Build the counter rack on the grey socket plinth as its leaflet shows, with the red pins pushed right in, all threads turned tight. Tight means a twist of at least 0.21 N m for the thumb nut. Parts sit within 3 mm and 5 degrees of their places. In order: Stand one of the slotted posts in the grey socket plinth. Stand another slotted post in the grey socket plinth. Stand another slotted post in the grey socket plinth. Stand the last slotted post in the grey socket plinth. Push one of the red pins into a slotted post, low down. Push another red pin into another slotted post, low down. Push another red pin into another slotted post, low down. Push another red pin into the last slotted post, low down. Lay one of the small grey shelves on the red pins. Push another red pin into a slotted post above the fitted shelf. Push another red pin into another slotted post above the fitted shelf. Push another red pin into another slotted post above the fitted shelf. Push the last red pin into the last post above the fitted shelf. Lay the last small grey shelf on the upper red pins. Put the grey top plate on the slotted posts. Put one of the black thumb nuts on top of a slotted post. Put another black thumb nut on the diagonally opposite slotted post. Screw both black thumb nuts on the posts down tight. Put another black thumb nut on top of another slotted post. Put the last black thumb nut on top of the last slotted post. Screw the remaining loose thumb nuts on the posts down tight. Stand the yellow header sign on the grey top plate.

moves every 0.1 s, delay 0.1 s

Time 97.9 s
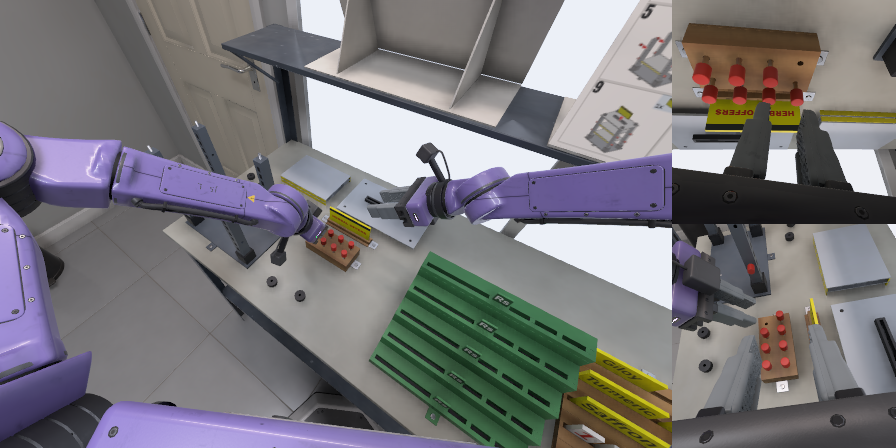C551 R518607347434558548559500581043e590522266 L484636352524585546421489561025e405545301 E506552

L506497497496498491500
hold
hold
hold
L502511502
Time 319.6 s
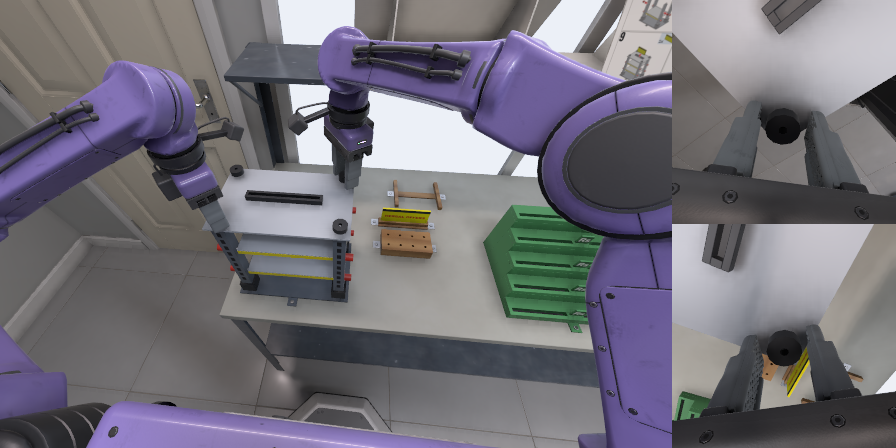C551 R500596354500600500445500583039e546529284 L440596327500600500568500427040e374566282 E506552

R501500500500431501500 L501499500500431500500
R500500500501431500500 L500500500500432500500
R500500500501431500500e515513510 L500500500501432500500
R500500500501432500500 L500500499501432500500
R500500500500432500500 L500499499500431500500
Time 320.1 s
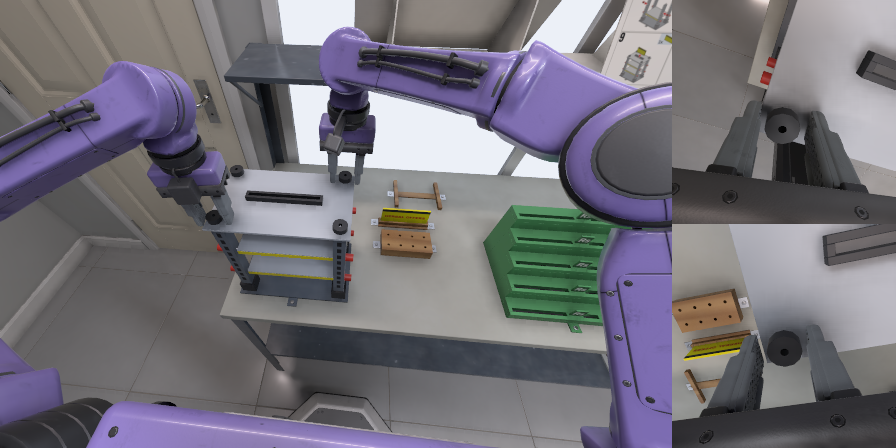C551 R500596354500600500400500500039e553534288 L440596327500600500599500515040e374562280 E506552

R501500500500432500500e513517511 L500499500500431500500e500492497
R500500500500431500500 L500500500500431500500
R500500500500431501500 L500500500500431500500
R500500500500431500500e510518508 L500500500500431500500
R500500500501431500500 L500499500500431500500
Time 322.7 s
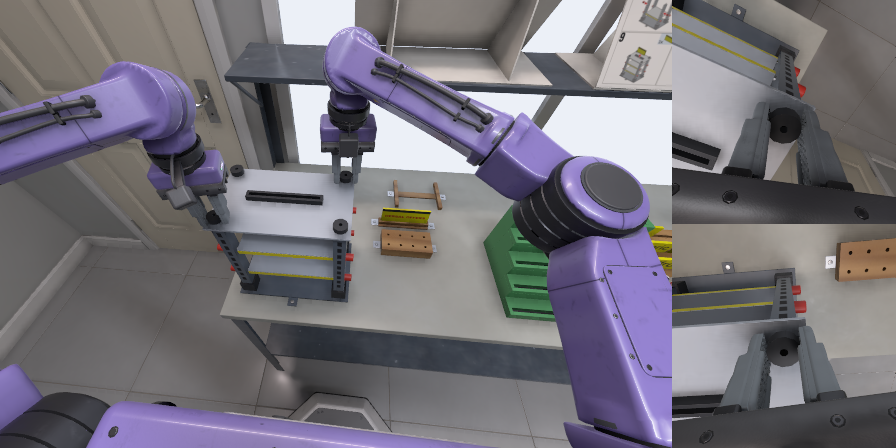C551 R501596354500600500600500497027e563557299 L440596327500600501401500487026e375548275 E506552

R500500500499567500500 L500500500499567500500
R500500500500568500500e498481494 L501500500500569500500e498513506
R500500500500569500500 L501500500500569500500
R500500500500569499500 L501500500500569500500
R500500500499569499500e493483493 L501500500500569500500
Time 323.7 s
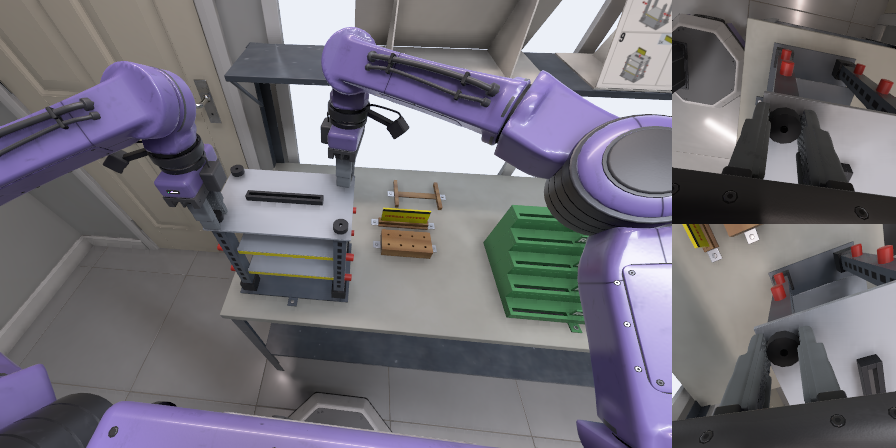C551 R501596354499600500466500406027e559542294 L440596327500600500519500598026e374558279 E506552

R501500500499569499500e489485491 L501500500500569500500
R501500500499569499500 L500500500500569500500
R501500500500569500500 L500500500501569500500
R501500500500569500500e487487490 L501500500501569500500e500511504
R501500500500569499500 L501500500501569500500
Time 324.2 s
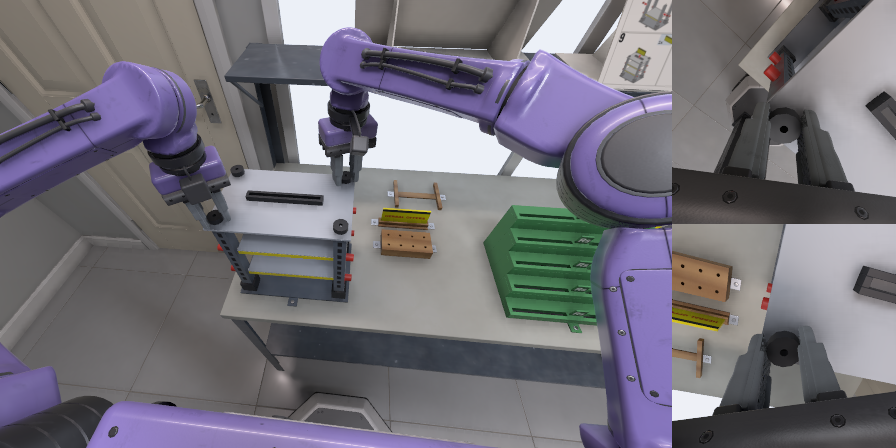C551 R501596354499600500403499477027e554535290 L440596327500600500592500539026e374561280 E506552

R501500500500569499500 L501500499500570500500
R501500500500569499500e485489490 L500500500500570501500
R501500500500569499500 L500500500500569501500
R501500500499569499500 L500500500500569501500e501512505
R501500500499569499500 L501500500500569500500
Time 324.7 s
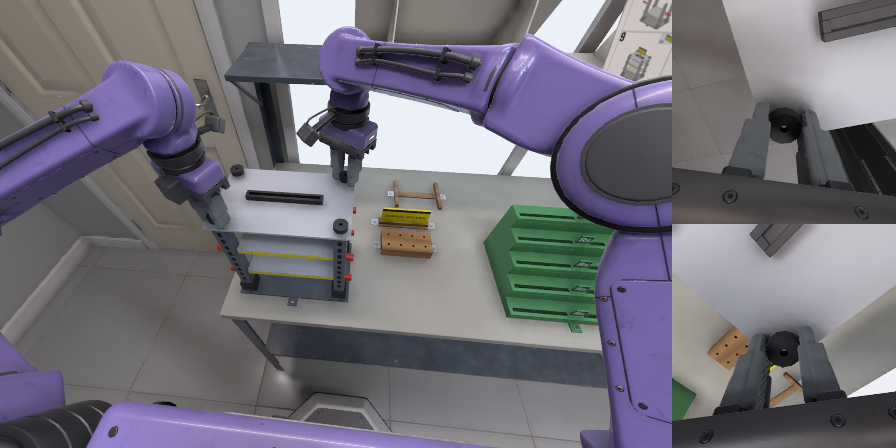C551 R501596354499600500427499568027e549530285 L440596327500600500583500444026e374565281 E506552

R501500500499569499500 L500500500500569500500
R501500500500569499500 L500500500500569500500
R501500500500565499500e484496491 L500500500500565500500e502513505
R501500500500547499500 L501500500500547500500
R501500500500526499500 L501500500500526500500
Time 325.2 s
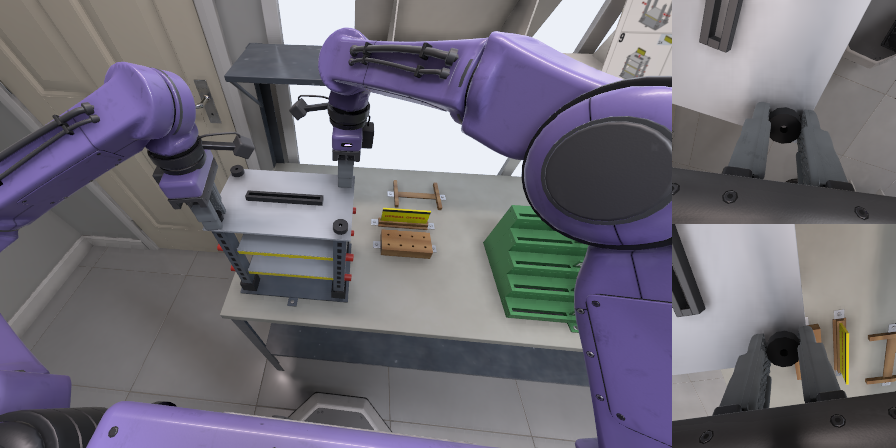C551 R500596354499600500516500599027e541527281 L440596327500600500500500400026e375570283 E506552

hold
R501500500500502500500
hold
hold
R501500500500500500512 L500500500500500500513
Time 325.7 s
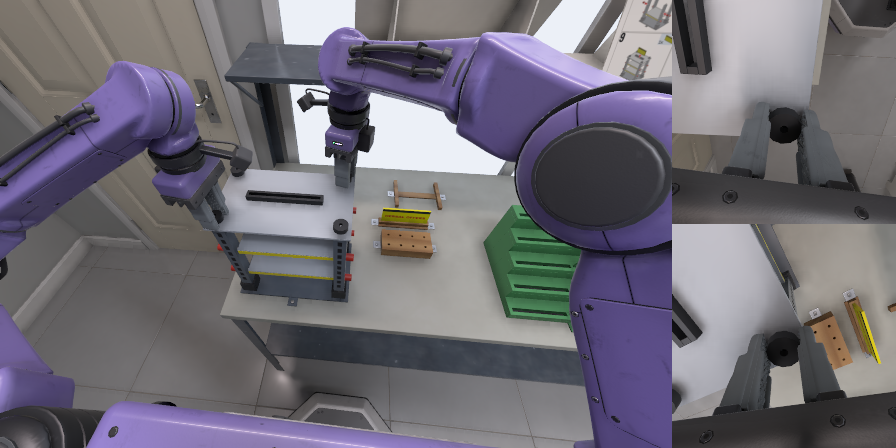C551 R501596354500600500538500593027e540527281 L440596327500600500477500403026e375572284 E506552

hold
hold
hold
R499500499500488500500 L500500499500488500500
R499500499500467500500 L500500499500467500500
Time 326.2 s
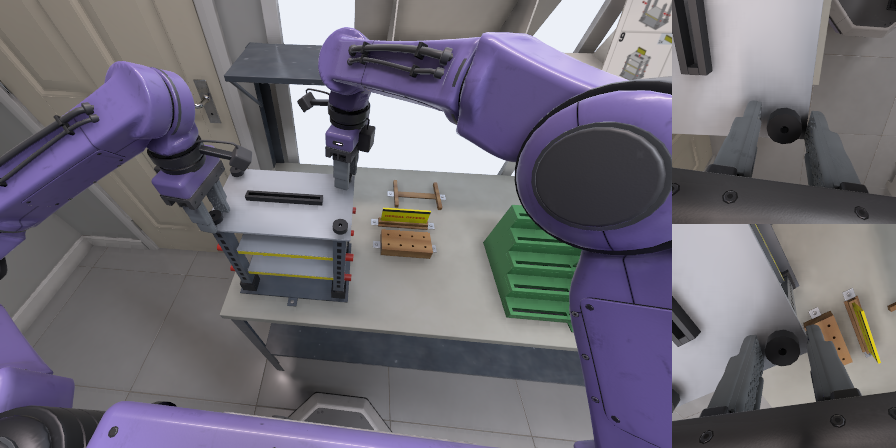C551 R501596354500600500538500593039e539527281 L440596327500600500478500403039e375572284 E506552

R500500500500447500500 L501500500501447500500
R501500500500435500500 L501499500501436500500
R501500500500432501500e519507511 L501499500500433500500
R500499500500431501500 L500499500500432500500
R500500500500431501500 L500500500500431500500e499492497
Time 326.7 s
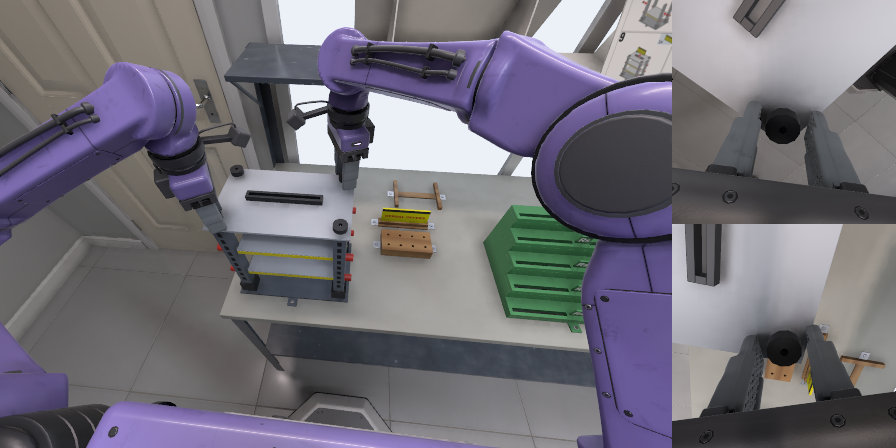C551 R501596354500600500463500593039e544528283 L441596327500600500551500414039e374568282 E506552

R500500500501431501500 L500500500500431500500
R500500500501431500500e518511511 L500500500500431500500
R500500500501431500500 L500500500500431500500
R500499500500431500500 L500500500501431500500
R501500500500431500500 L500500500501431500500
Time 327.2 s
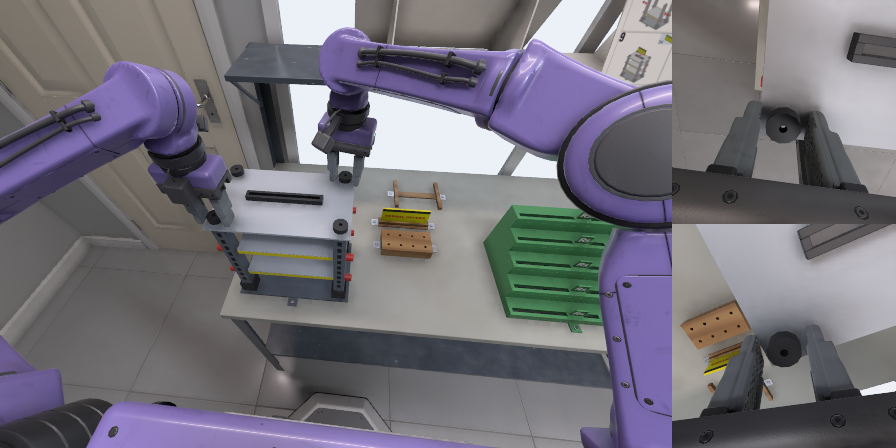C551 R500596354500600500402500520039e551532287 L440596327500600500600500495039e374564281 E506552

R500500500500431500500e514515511 L500499500501432500500e500492495
R500500500500431500500 L500499500500432499500
R500500500500431501500 L500500500500432499500
R501500500500431501500e512517509 L500500500500431500500
R501500500501431501500 L500500500500431500500
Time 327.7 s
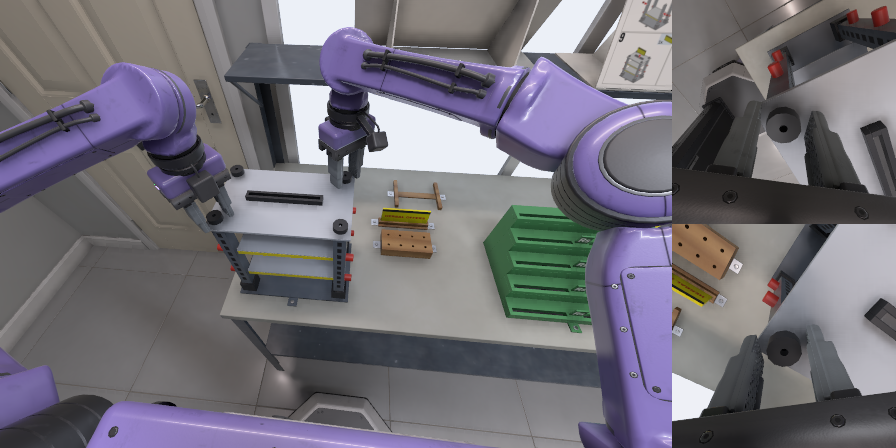C551 R501596354500600499429499429039e557538292 L440597327500600501560499580039e374560279 E506552

R500500500501431500500 L500499499500431500500e501492497
R500500500501431500500 L500499500500431500500
R500500500501431500500e506520510 L500500500500431500500
R500500500501431500500 L500500500500431500500
R501500500501431500500 L500500500500431500500e501491497
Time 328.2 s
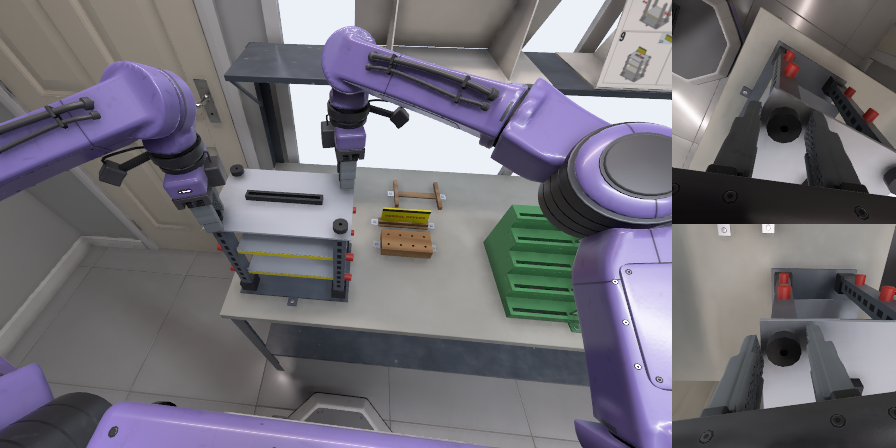C551 R501596354499600500520500402039e561545295 L440596327500600500467500594039e374556278 E506552

R500500500500431500500 L501500499500432499500
R500500500500431500500e502521507 L500500499500432499500
R500500500500431500500 L500500500500431499500
R500501500500431500500 L499499500500431500500
R500500500501443500500e501518505 L500499500500443500500
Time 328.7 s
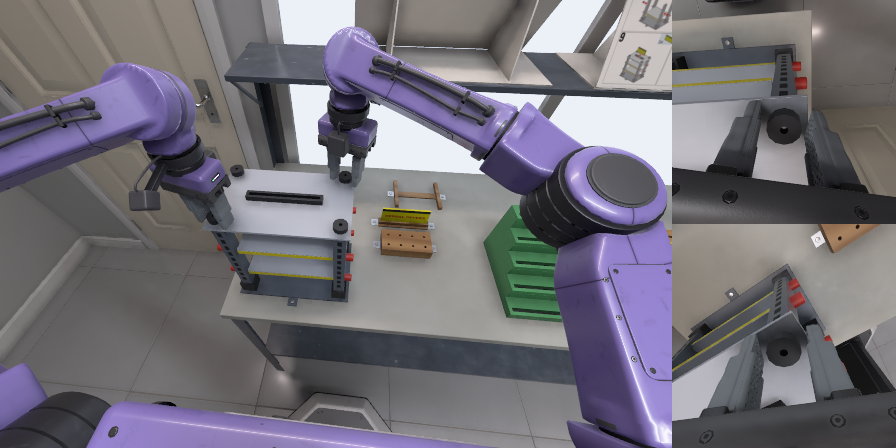C551 R501596354500600499593500463039e562554298 L440596327500600500403500525039e375552276 E506552

R501500500501464500500 L501499500500464500500
hold
R500500500500496500500 L500500500
hold
hold
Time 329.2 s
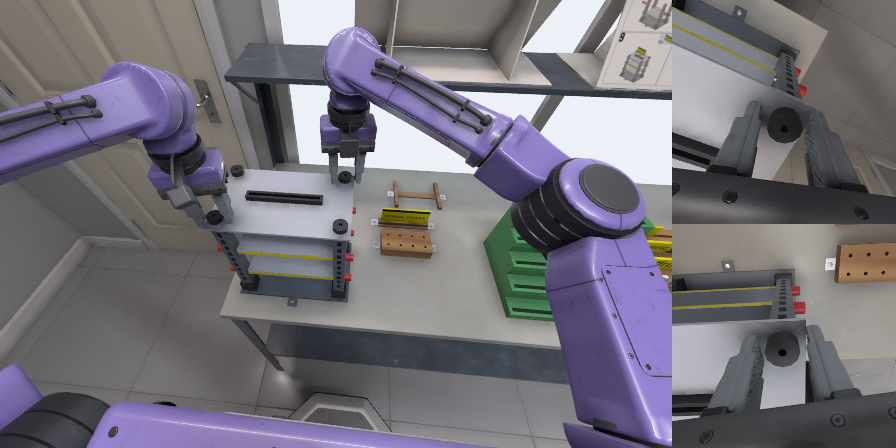C551 R501596354500600500600500504039e562558299 L440596327500600500401500483039e375548275 E506552

R500500500500500500461 L500500500500500500461
hold
hold
hold
R500500500500512500500 L500500500500512500500e499505502
R500500500500533500500 L500500500500533500500
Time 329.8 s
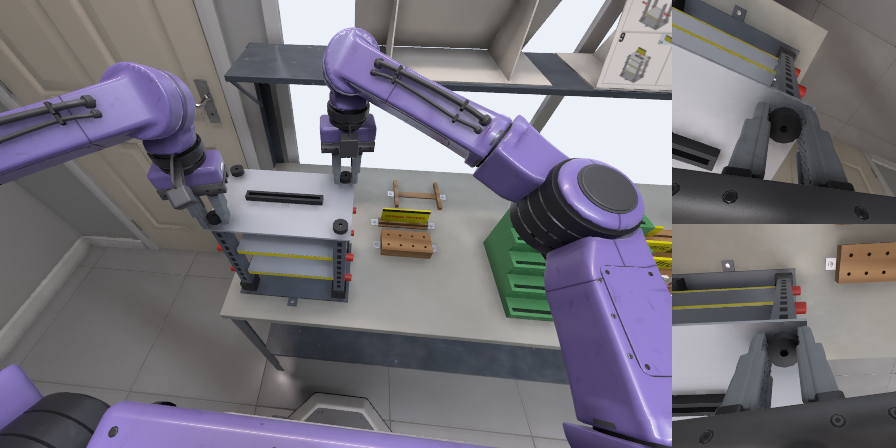C551 R501596354500600500600500504025e562558299 L440596327500600500401500483027e375548275 E506552

R500500500500554500500 L500500500500554500500
R500500500500566500500e500481494 L500500500500566500500e498513505
R500500500499570500500 L501500500500570500500
R500500500499570500500 L501500500500570501500
R500500500500570500500e497481493 L500500500500570500500
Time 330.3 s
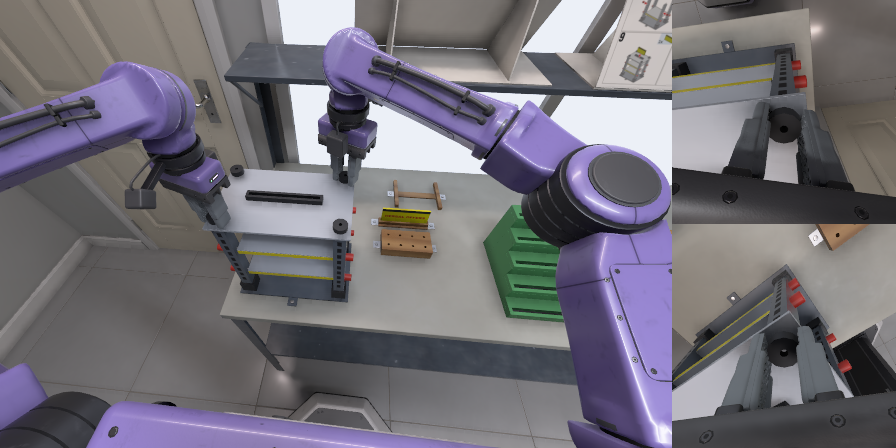C551 R501596354500600500580500440025e562552298 L440596327500600500413500549027e374552276 E506552

R500500500500570500500 L500500500500570500500
R500500500500570500500 L500500500500571500500e498514505
R500500500499571500500 L500500500500571500500
R500500500499571500500e492483492 L500500500500571500500
R500500500499571500500 L501500500500570500500
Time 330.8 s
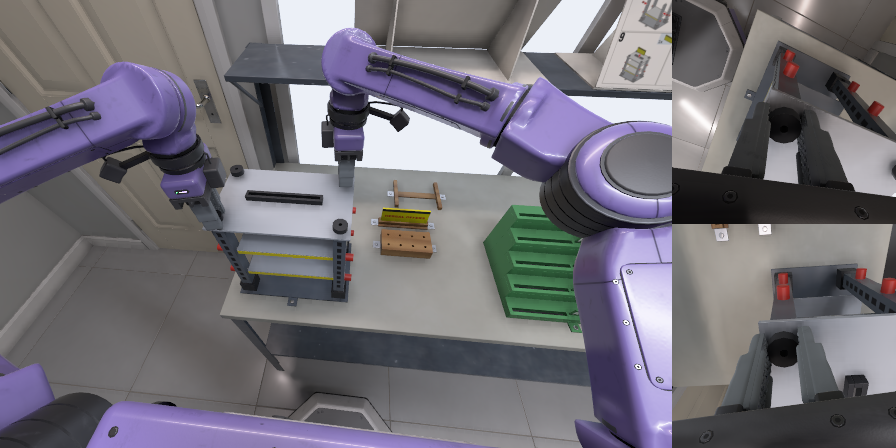C551 R500596354499600500493500400025e560544295 L440596327500600500495500600027e374557278 E506552

R500500500499570499500 L501500500500570500500
R500500500499570499500e489485491 L500500500500570500500
R500500500499570500500 L500500500500571500500
R500500500500570500500 L500500500500571500500
R500500500500571500500 L500500500500571500500e500511504
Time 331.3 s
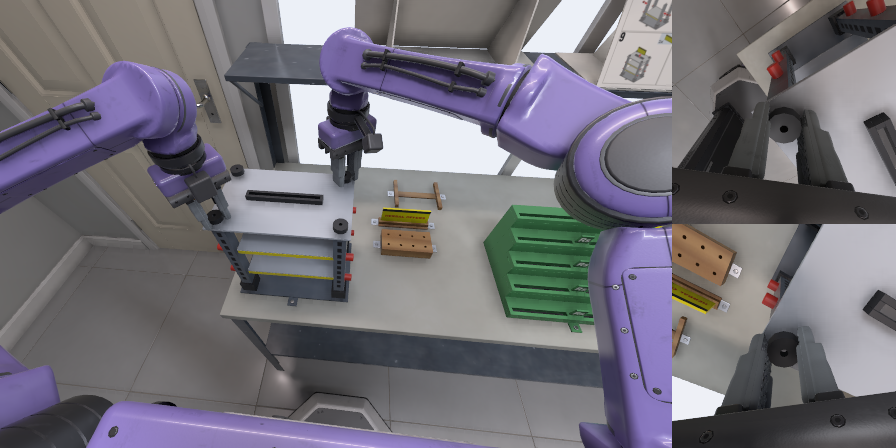C551 R501596354500600500412500453025e556537291 L440596327500600500581500558027e374560280 E506552

R500500500499571500500 L500500500500570500500
R501500500499571500500e485489491 L501500500500570500500
R501500500499570500500 L501500500500571500500
R501500500500570499500 L501500500500571500500
R501500500500571499500e483491490 L501500500500571500500e501513504
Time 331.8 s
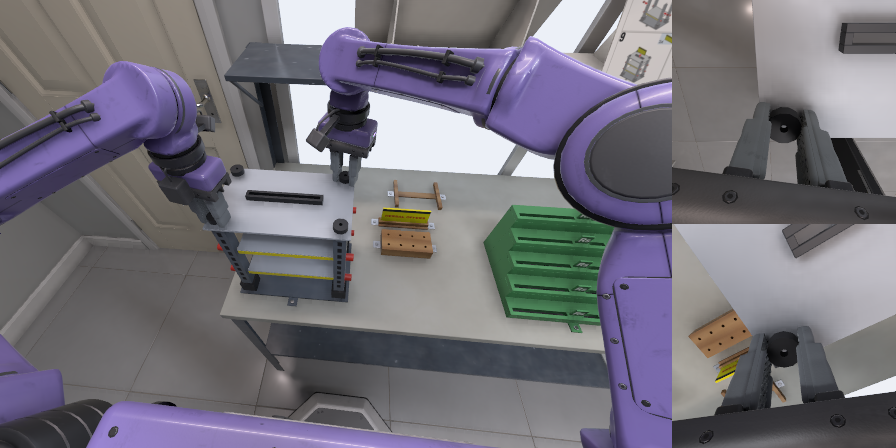C551 R501596354499600500413500549025e550531286 L440596327500600500593500463026e374564281 E506552

R501500500500559499500 L501500500500559500500
R501500500500538500500 L501500500500538500500
R501500500500518500500
R501500500
hold
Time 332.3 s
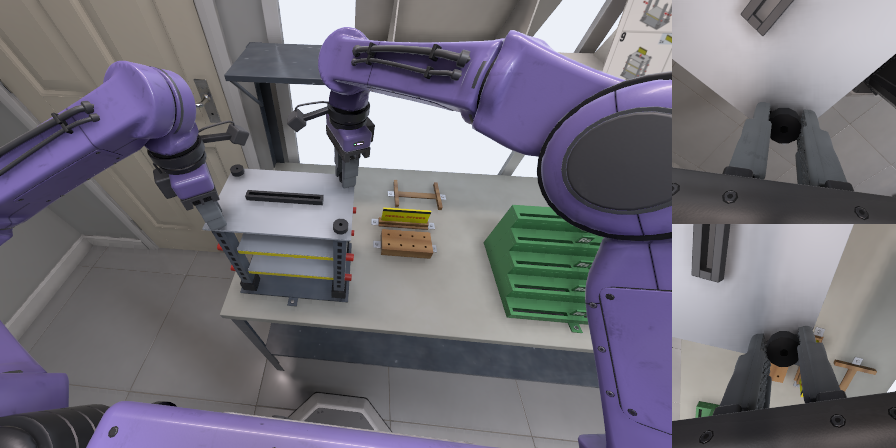C551 R501596354499600500466500594027e545529283 L440596327500600500546500411026e375568283 E506552

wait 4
R502500500
hold
hold
R502500500500516500500 L500500499500516500500
R502500500500528500500 L500500499500528500500
R501500500500528500500 L500500499500529500500
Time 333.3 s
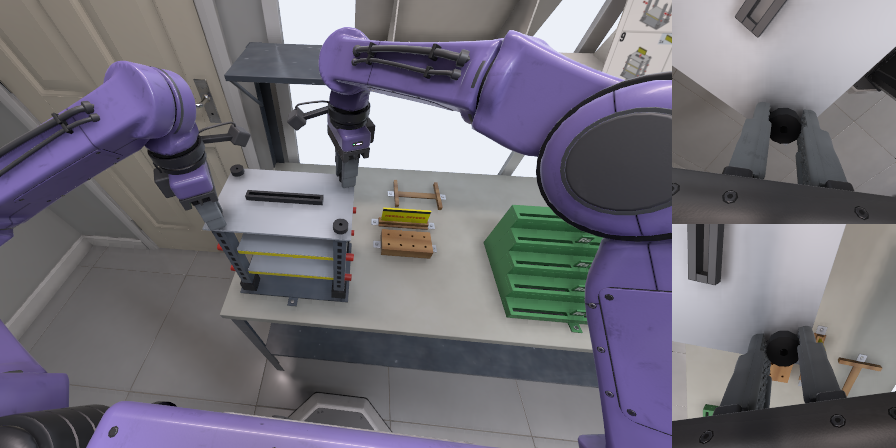C551 R501596354499600500474500597027e545529283 L440596327500600500538500408027e375568283 E506552

R500500499500517500500
hold
R500500500 L501500500
R500500500500501500500 L501500500500501500500
hold
hold
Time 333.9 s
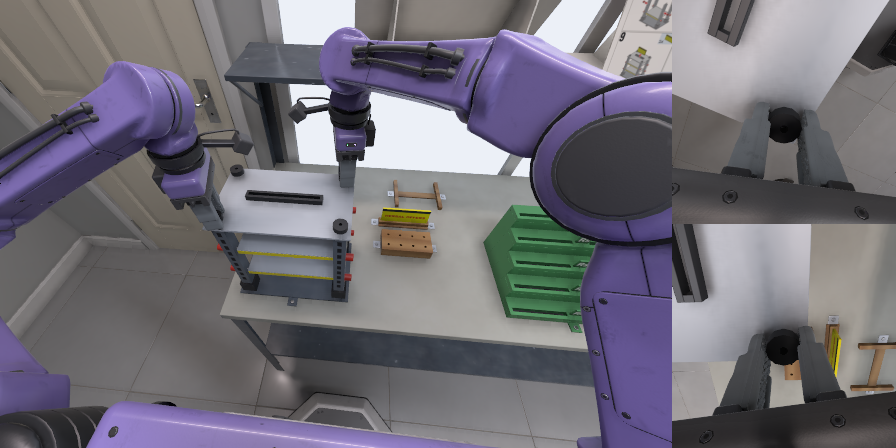C551 R501596354499600500494500600027e543528282 L440596327500600500519500402027e375569283 E506552

R500500500500516500500 L501500500500516500500
R500500500499531500500 L501500500500531500500
R500500500499544500500 L501500500500544500500
R500500500500540500500 L500500500500545500500e502510504
R500500500500526500500 L500500500500533500500
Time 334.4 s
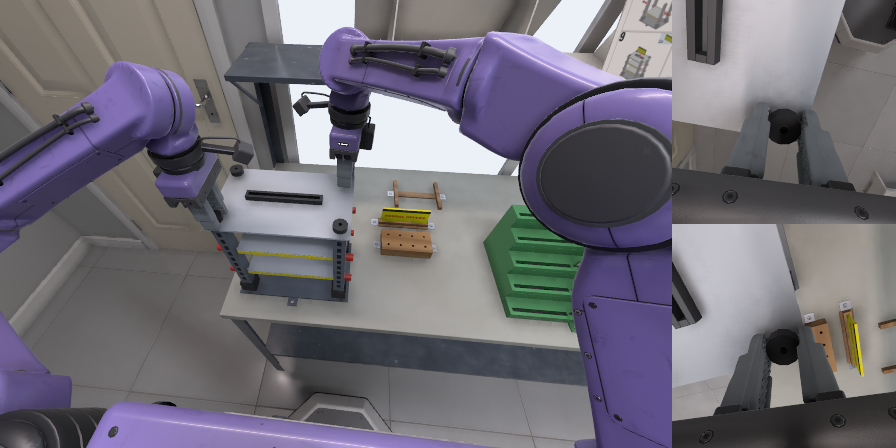C551 R501596354499600499527501596026e540527281 L440596327500600500486500401027e375570283 E506552

L500500500500518500500
hold
hold
hold
R501500500500501499517 L500500500500501500517
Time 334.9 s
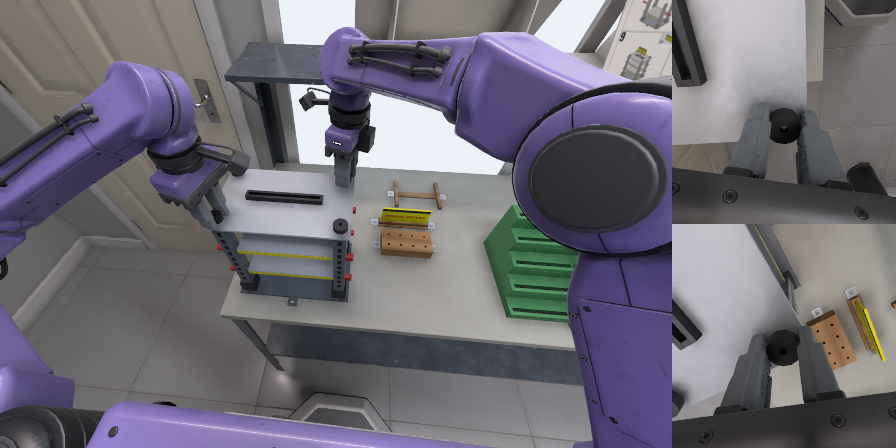C551 R501596354499600500541501591026e539527280 L440596327500600500465500406026e375572284 E506552

hold
hold
hold
hold
R500500500
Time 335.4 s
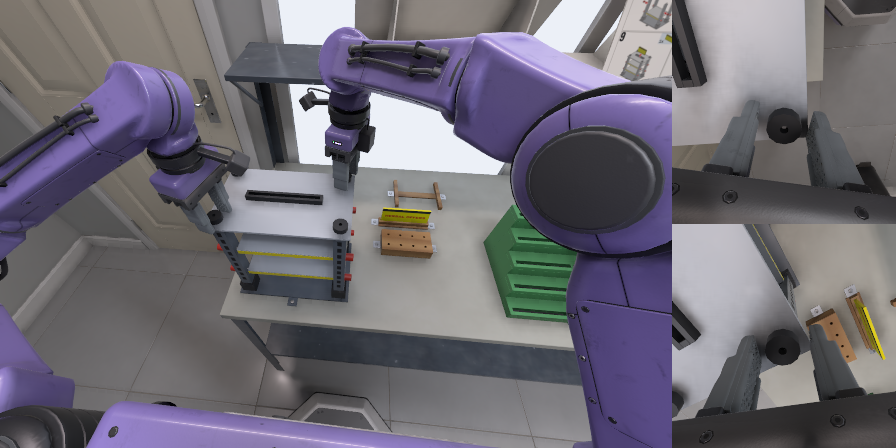C551 R501596354500600500542500591043e538527280 L440596327500600500464500407043e375572284 E506552

R500497500 L500499500
R500484500500501502500 L500490500
R502470500501502504500e511492496 L500481500
R506470501502505510500e522485493 L501475499
R511480502503507515500 L501476499
R513492503504510520500 L501483499
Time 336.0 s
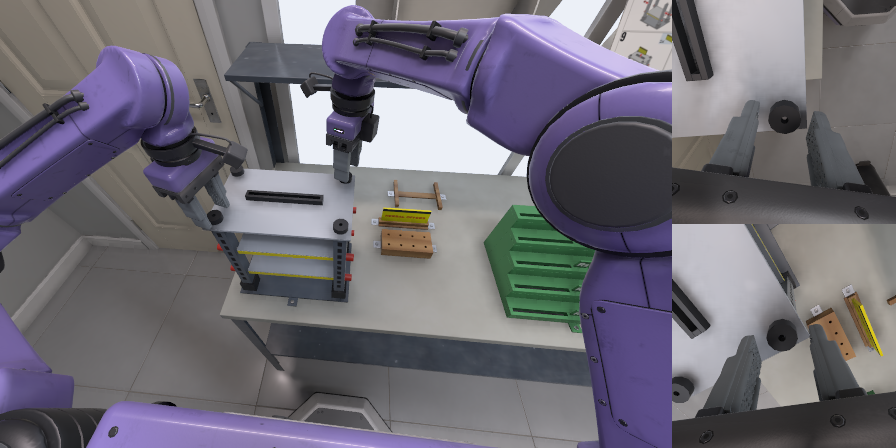C551 R501589354496600501544501590043e541525279 L440592327500600500464500407043e376570284 E506552

R514498504504512521500
R513500505504514521500
R512501505504514521487
R511501506504515520500
R511503506503515520500
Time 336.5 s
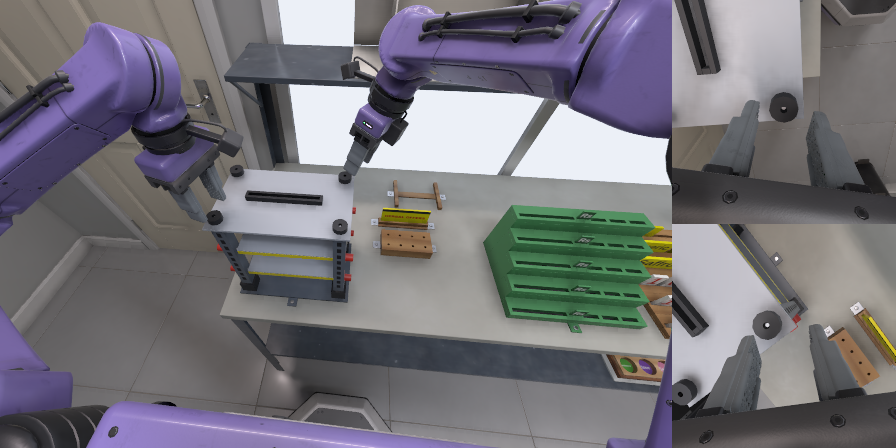C551 R506588356469595509557511582042e556519275 L440588327500600500464500407043e376567285 E506552

R511504507502517519500
R511505508502517518500
R511505508502518517500
R510506508502519517500 L500500500
R510507508501519516500
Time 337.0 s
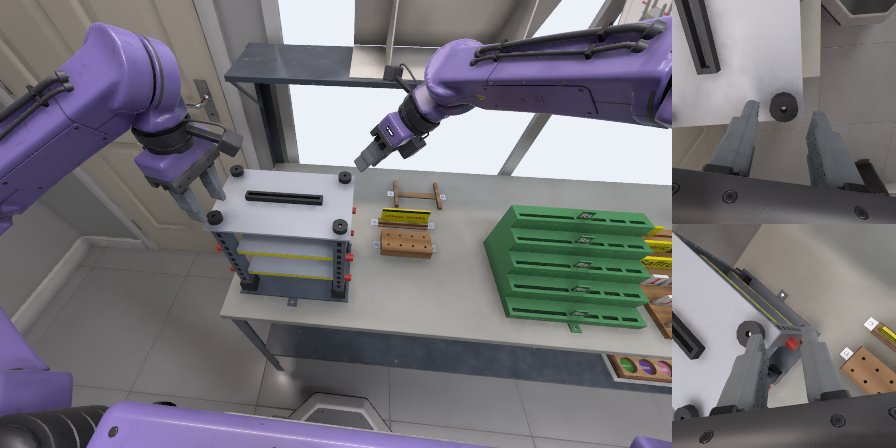C551 R511589359449583523570525567030e568518272 L440588327500600500464500407043e376567285 E506552

R511509508501520516500
R511510508500520515500
R511511508500521514500
R511511508500521513500
R511512508499522513500
